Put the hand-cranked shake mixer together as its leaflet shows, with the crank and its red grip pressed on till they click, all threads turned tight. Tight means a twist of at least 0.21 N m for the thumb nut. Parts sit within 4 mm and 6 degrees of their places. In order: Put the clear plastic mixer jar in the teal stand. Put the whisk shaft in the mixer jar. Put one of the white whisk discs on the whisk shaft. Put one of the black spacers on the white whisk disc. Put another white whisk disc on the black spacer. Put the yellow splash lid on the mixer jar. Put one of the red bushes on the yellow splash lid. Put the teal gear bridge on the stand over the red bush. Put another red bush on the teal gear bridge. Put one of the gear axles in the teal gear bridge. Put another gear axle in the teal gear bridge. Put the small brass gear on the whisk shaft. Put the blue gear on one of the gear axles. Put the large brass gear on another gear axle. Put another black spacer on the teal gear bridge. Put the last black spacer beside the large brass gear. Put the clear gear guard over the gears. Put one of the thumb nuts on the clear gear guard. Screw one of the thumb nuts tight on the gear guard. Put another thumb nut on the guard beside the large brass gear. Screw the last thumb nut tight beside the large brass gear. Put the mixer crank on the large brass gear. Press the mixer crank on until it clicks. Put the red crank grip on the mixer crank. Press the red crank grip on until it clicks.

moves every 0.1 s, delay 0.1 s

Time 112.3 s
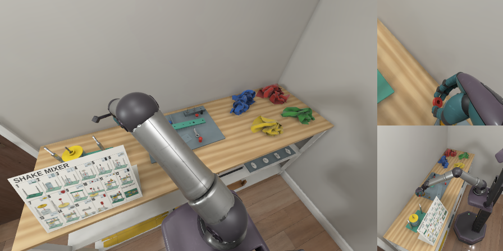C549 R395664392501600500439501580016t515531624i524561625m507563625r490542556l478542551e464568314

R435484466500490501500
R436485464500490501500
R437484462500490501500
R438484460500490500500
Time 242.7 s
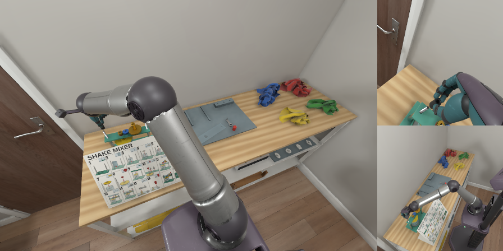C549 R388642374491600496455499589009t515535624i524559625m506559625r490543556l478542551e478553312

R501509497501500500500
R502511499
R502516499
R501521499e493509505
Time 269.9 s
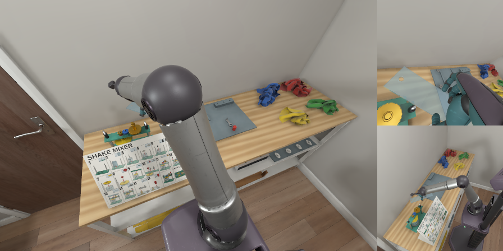C549 R442634389493600496533506594032t515514610i516577608m506545563r490543556l478542551e490542302

R451503487500474501500
R451506487500475501500
R452509488500475501500
R453512487500475501500
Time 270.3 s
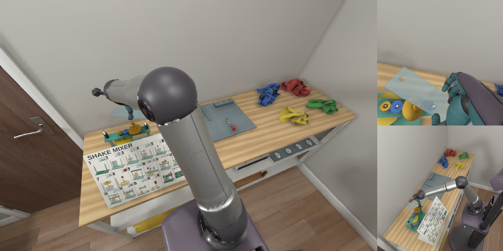C549 R426635385494600495505506600032t515514610i516577608m506545563r490543556l478542551e488544304

R456519488500475500500
R461523489500476500500
R472526492499479500500
R482524495499483501500
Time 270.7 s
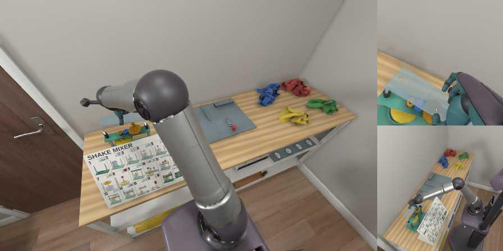C549 R413642381497600493479506598032t515514610i516577608m506545563r490543556l478542551e484548308

R491516497500489501500
hold
hold
R501500499
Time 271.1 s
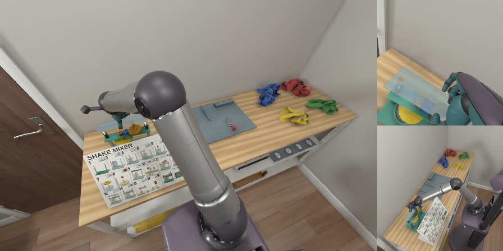C549 R411647381497600492470506595032t515514610i516577608m506545563r490543556l478542551e484549311

hold
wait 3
R503499499
hold
hold
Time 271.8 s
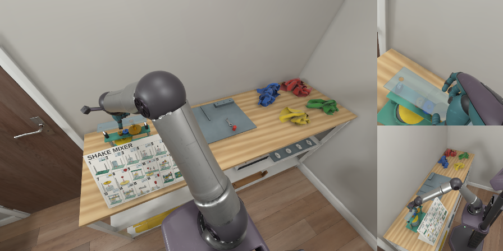C549 R411647381496600492470506595032t515514610i516577608m506545563r490543556l478542551e484549311

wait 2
R502499500
R502500500501500500500
R502505500e499502502
R502509499t501508498e497503503
R502512499501500500500e496504504
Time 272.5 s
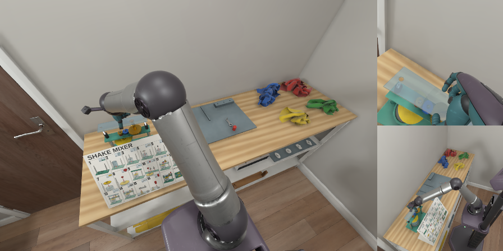C549 R411648381496600493470506595032t515514610i516577608m506545563r490543556l478542551e484549311

R502513499e495505503
R502513499e494505502
R501513499
R501512499
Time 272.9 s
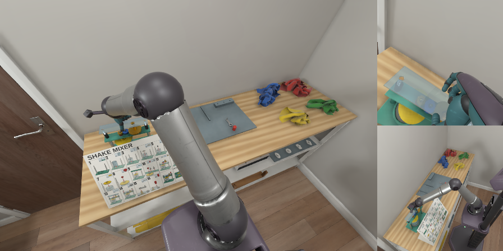C549 R411652381497600494470505595032t516514609i516577608m506545563r490543556l478542551e482551312

R501511499
R502511500
R502511500
hold
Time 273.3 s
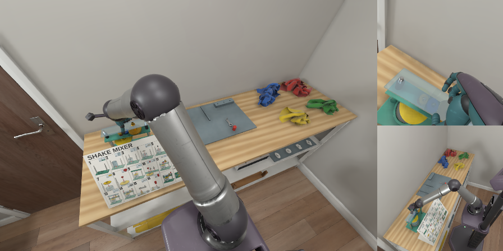C549 R411656381497600494470505595032t516514609i517577608m506545563r490543556l478542551e480552312

hold
hold
hold
Rt500506499i500495498
R502497500t500502500i500498500
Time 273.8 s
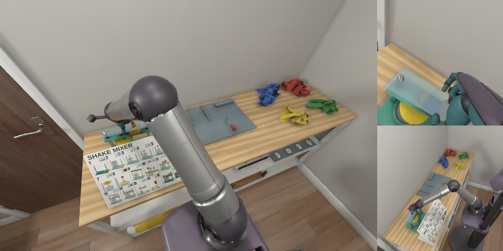C549 R411658381497600494470505595032t516514609i516577608m506545563r490543556l478542551e480553312

R502495499t500499502i500501500
R502493499t499497505i499503503
R501489499t500494508i499506506
R501484499t500497504i499506508m500499505r500499502l501498502
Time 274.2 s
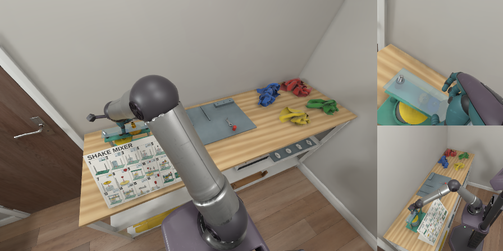C549 R411656381497600494470505595037t515510615i515581612m506545563r490543556l478542551e480552312

R501480500i500504506m500500506r500498506l501497503
R502479500m500500506r500499505l500499504
R502484500t499500500m500500506r500499503l500499504
Rr500500502
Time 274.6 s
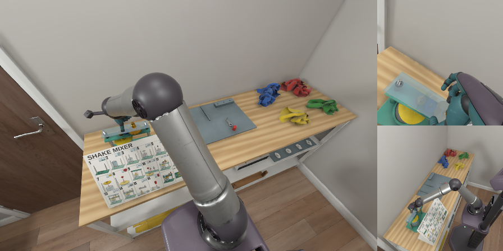C549 R411650381496600494470505595040t516510616i515585618m506544571r490541562l478539556e483550311

Rm500500503r500500502
R501498499r500500502l501500502
Rm500500501r500500502
hold
Rr500500501l500500501
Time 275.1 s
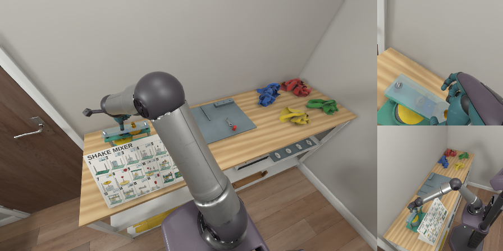C549 R411649381497600494470505595040t515509616i515585618m506544574r490541565l479539559e483550311

Rt501497502i500503502m500500504
Rt501491506i502510507m499503522
Rt500485507i505514507m499525542
Rt499483504i507515503m500549542r500499501
Rt501490501i506507501m501556525
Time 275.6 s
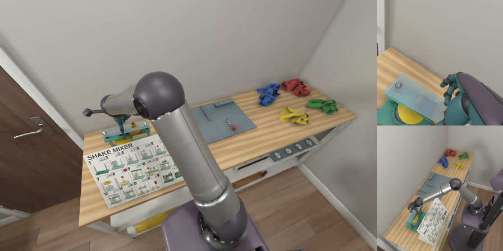C549 R411649381497600494470505595076t515493624i520601625m505568618r490541566l479539559e483550311

Rt500494499i503505499m501535507
Rm501517501
hold
Ri501503499
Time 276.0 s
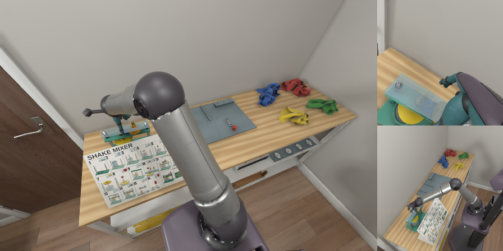C549 R411649381497600494470505595096t515488623i523602625m506605626r490540566l479539559e483550311

hold
hold
R504485501t500509502i500496501m500496500
R510472504t500518502i500488501m500488500
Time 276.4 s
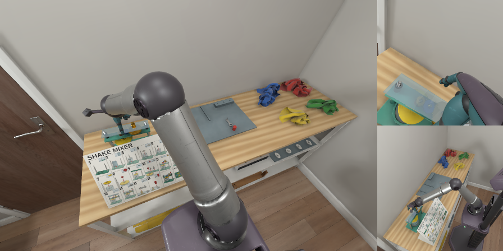C549 R411649381497600494470505595096t515490623i524602625m506605626r490540566l479539559e483549311

R524466514501501500500i500490500
R541470523t500512500i500494499m500489500
R553486531501502500500t500511500i500493499m500489500
R560501535501502500500t500513500i500490500m500488500
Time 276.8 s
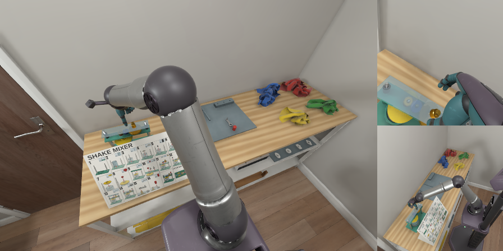C549 R421640387497600495471504596066t515509625i524590626m506589626r490540566l479539559e491546311

R562514536t500512500i500490500m500488500
R561523536501502499500t500509500i500489500m500488500
R560530535501502499500t500502500i500489500m500494500
R559534534502502499500t500502500i500495500m500494500
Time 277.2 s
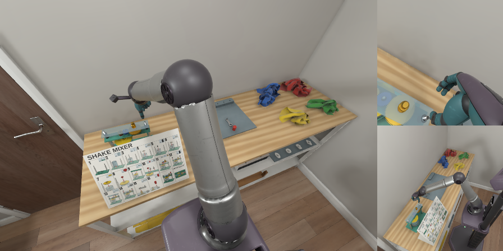C549 R439646399497600496473504596040t515521625i524575626m506575626r490540566l479539559e498546316

R558537533t500500499m500498499
R557539532501502500500t500506499i500498499m500496499r500500499
R556540532501502500500t500499500i500499500m500499500r499500500
R555542531501502499500t500503500i500497500m500498500r500500499
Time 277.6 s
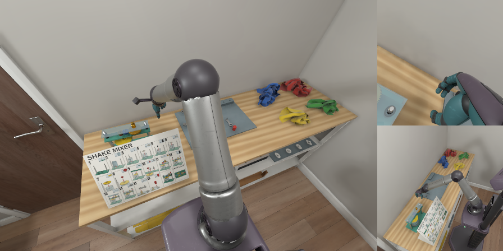C549 R457658410498600497474503597034t515523624i524572625m506571625r490540566l479539559e503551325

R554544531502502499500t500507499i500495499m500496499r500500497l500501498
R552546530t500499500i500499500m500500501r500500501l500500501
R551548529502502499500t500497500m500501500r500500501l500500501
R550550528
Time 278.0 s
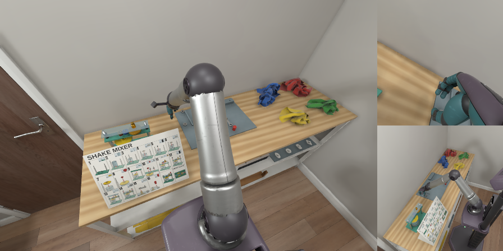C549 R473672419499600498476502597032t515524624i524571625m506571625r490540566l479539559e508559335

R547552527502502499500m500501500
R543552524
R534548519501502500500
R524540513
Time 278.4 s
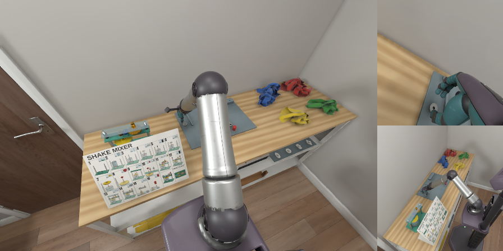C549 R487689428499600499478501598034t515522624i524571626m506571625r490540566l478539559e513571345

R514527507501501500500
hold
hold
hold
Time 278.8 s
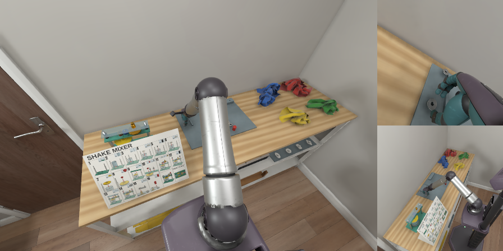C549 R490696430499600500479500598034t515522624i524571626m506571625r490540566l478539559e514576349

hold
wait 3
R499499499
hold
hold
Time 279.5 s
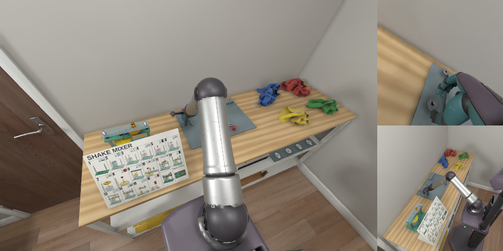C549 R490696430499600500479500598034t515522624i524571626m506571625r490540566l478539559e514576349

hold
hold
R501506499
R501512500500501499500
R501517500
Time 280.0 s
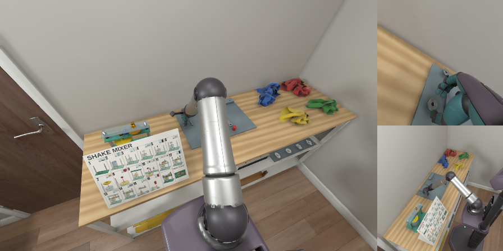C549 R490696430500600500479500598034t515522624i524571626m506571625r490540566l478539559e513577349

R501518500
R501514499
R501509499t500504500i500495500m500495500
R500505499
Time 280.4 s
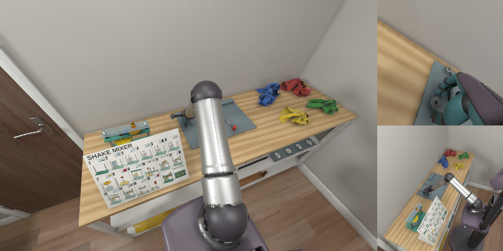C549 R490702430500600500480500598034t515522624i524571626m506571625r490540566l478539559e510580350

R500503499i500494500m500495500
Rt500503501i500494500m500495500
Rt500503501i500494500m500495500
Rt500504500i500500499m500494500
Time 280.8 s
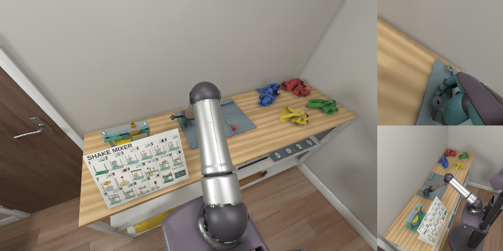C549 R490703430500600500480500598023t515526625i524564626m506565626r490540566l478539559e510581351

Rt500504499i500498499m500498499
Rt501510497i499495498m500496497r500501498l501501498
Rt501510497i499494499r500500497
Rm500495498r500500497l501500497
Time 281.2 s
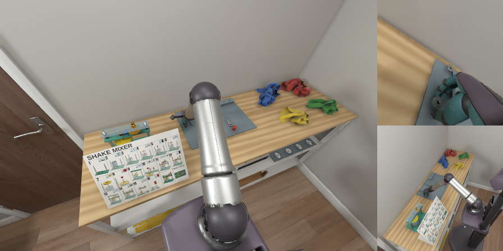C549 R490703430500600500480500598020t515528624i524563625m506564625r490540565l479539558e510581351

R500497499r500500497l500500498
R501492499r500500497l500500498
R500484499t500510497r500500497l500500498
R501477500r500500497l501501498
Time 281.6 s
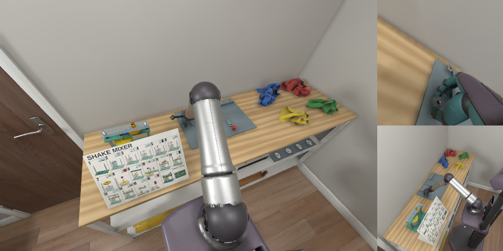C549 R490702430500600500480500598020t515528624i524563626m507564625r490540561l479540555e510580350

R500473499i499494498l500501498
R500479499r500501497l500501498
R500487499t501511497m499494498l500500498
Rl500501498
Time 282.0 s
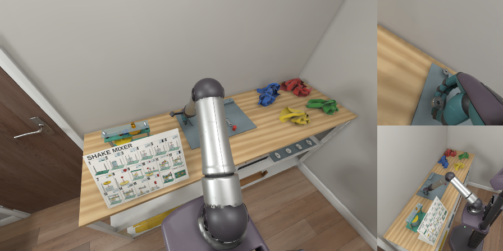C549 R490695430500600500480500598020t515528624i524562625m507564625r490541558l479541553e512575348

Rt501512497r499501499
hold
Rr499502499
R500497499t501513497i499494498
R498485498500498500500
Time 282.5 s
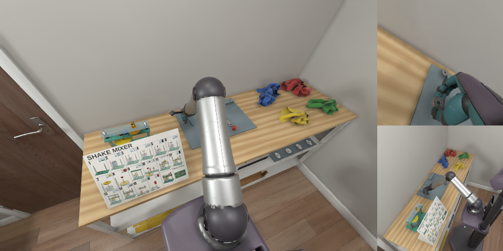C549 R490694430500600500480500598020t515528624i524562625m506563625r490542556l478542551e513575348

R495471496500496500500
R487455491500493500500i499493498m500493497e522474485
R477445487500491501500e521469480
R467443481500490501500e515468477
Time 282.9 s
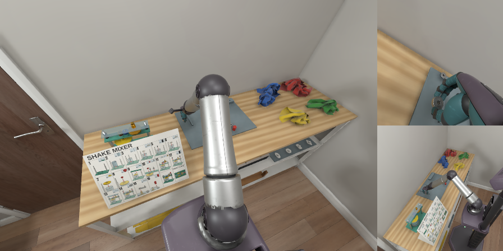C549 R487685428500600500475500597019t515528624i524562625m506563625r490543556l478542551e517568344

R459444478500490500500e508470476
R453449474500490500500e501473477
R449452472500490500500
R446456471500489500500
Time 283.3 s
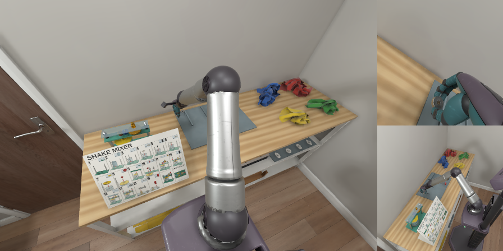C549 R474668422500600500465500594019t515528624i524562625m506563625r490543556l478542551e518558336

R445459470500489500500
R443463469500489500500
R442465468499490501500
R441467468499490501500
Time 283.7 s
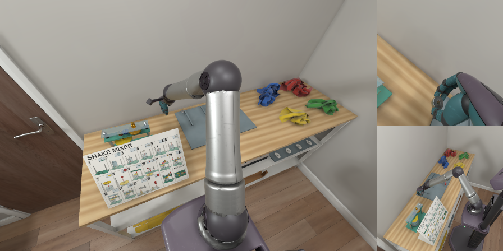C549 R457656413500600500454500589019t515528624i524562625m506563625r490543556l478542551e515553330

R440469467500490501500
R439472467500490500500
R439474466500489500500
R438476466500489500500
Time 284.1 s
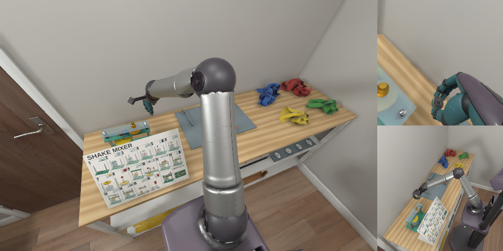C549 R438646403500600500445500583019t515528624i524562625m506563625r490543556l478542551e509550326

R438478466500490501500
R437481465500490501500e477504499
R436484465500490501500
R436488465500490500500
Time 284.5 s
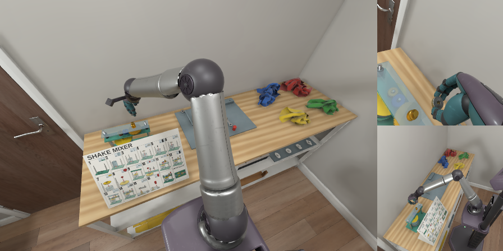C549 R418640392499600500436500577019t515528624i524562625m506563625r490543556l478542551e502551325

R436492465500490500500
R438501466500490500500
R442509468500490501500
R455519475500491501500
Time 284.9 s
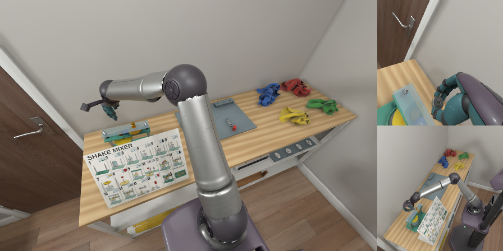C549 R398639382500600500428500569019t515528624i524562625m506563625r490543556l478542551e491555325

R470523483500493501500
R485519490
hold
hold
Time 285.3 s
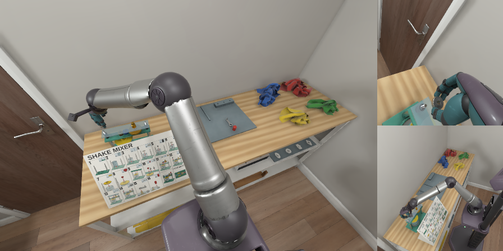C549 R388645376499600500423500564019t515528624i524562625m506563625r490543556l478542551e486559326

hold
hold
hold
hold
R502499500
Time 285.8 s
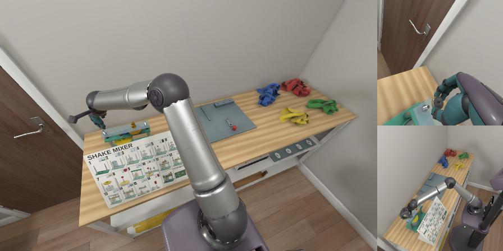C549 R388646376499600500423500563019t515528624i524562625m506563625r490543556l478542551e485559326

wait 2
R503502493
R503504487500500499500
R503506487t501514496m500494498
R503507491
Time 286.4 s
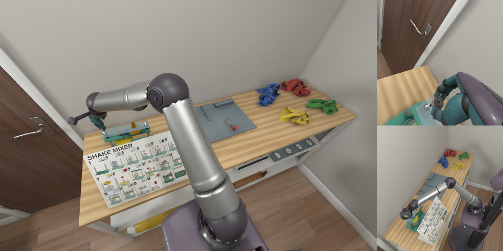C549 R388647373500600500423500563019t515528624i524562625m506563625r490543556l478542551e485558325

R502508496
R502509499
R502511499
R503511499
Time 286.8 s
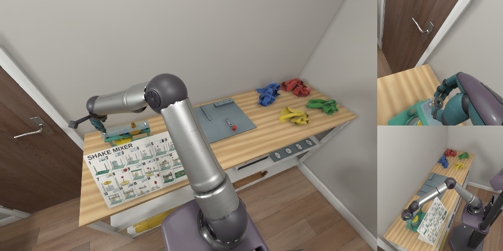C549 R388650373500600500423500563019t515528624i524562625m506564625r490543556l478542551e484559325

R503508499
hold
hold
hold
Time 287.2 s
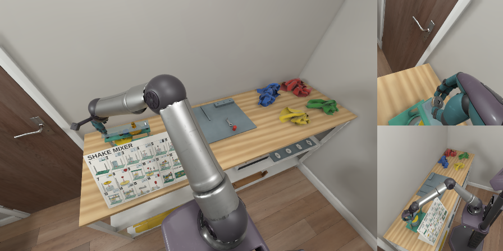C549 R388652373500600500423500563019t515529624i524563625m506564625r490543556l478542551e484559325

hold
R503500499500519499500e481496479
R502499499500538499500
R502498498501556499500
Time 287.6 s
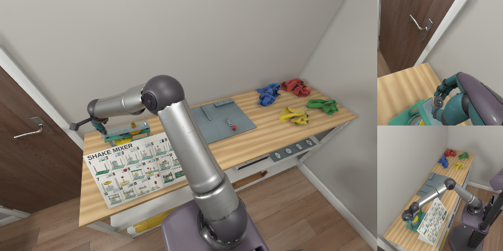C549 R388652372500600499433501574019t515529624i524563625m506564625r490543556l478542551e479558320

R502498498501564500500
R502498499502569500500
R502498499502569500500e449537476
R502498499502554500500
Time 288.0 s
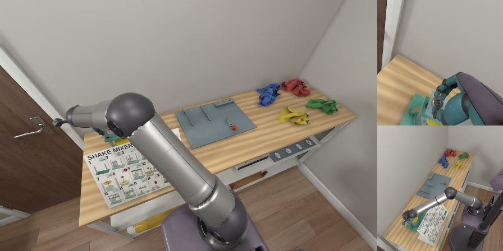C549 R388652373500600499497501600019t515529624i524563625m506564625r490543556l478542551e463563307

R502498498501533500500
hold
hold
hold
